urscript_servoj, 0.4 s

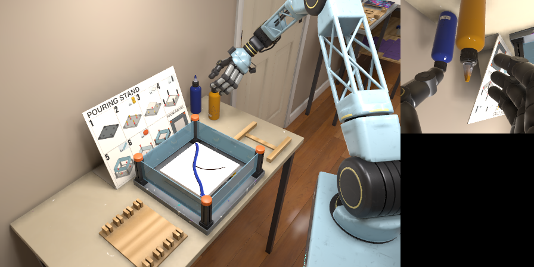R joints 62 48 4 82 51 63 147, 626 -573 188, 62 37 -69, -54 84 -4, 75, tips 0 -50 176, 30 48 178, 0 48 178, -30 48 178. Torso joints 551. Base. Camera 251 622 897, 27 -73 -62, -94 -35 0
servoj([1.0886, 0.8445, 0.0709, 1.4247, 0.8886, 1.0923, 2.5615])
rq_move(129)
set_thumb([0.000, -0.050, 0.176])
set_index([0.030, 0.048, 0.178])
set_middle([0.000, 0.048, 0.178])
set_ring([-0.030, 0.048, 0.178])
set_torso([0.551])
set_base([0.000, 0.000, 0.0000])

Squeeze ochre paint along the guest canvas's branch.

servoj([1.2420, 1.0692, 0.2029, 1.3890, 1.1041, 1.2083, 2.3370])
rq_move(128)
set_thumb([0.000, -0.051, 0.176])
set_index([0.030, 0.049, 0.178])
set_middle([0.000, 0.049, 0.178])
set_ring([-0.030, 0.049, 0.178])
set_base([0.000, 0.000, 0.0001])
